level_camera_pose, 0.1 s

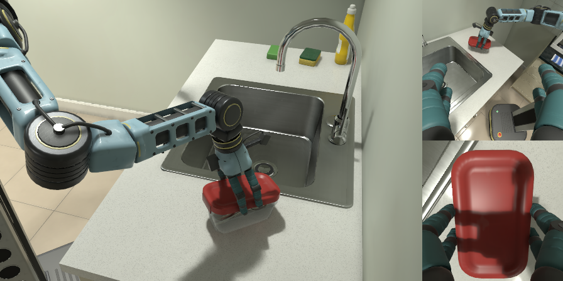R 61 631 615, 21 98 -2, 37 -10 -92, 90, tips 19 -53 132, 19 54 133, -19 54 132, -19 -53 132. L -162 279 1101, 25 46 -85, -89 -24 -39, 112, tips 19 66 131, 19 -66 131, -19 -66 131, -19 66 131. Camera 1626, -1 62 78, 100 1 0
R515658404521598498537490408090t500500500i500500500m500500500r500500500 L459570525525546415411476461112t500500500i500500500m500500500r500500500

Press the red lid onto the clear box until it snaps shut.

R514659404528596496536486408076t500535498i500443490m500444490r500555490
